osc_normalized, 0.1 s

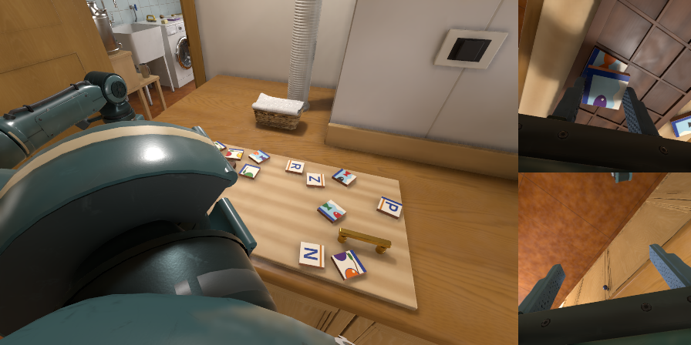R 291 -287 1223, 0 0 -100, 0 100 0, 110. L 36 655 976, 1 0 -100, 58 81 1, 49. Base. Head 60 41. Camera 72 73 1368, 38 65 -66, 86 -50 0

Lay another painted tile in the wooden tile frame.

[0.000, 0.000, 0.000, 0.000, 0.000, 0.000, -1.00, -0.108, 0.120, 0.000, -0.002, -0.005, -0.100, 0.24, 0.000, 0.000, 0.000, 0.000, 0.000]
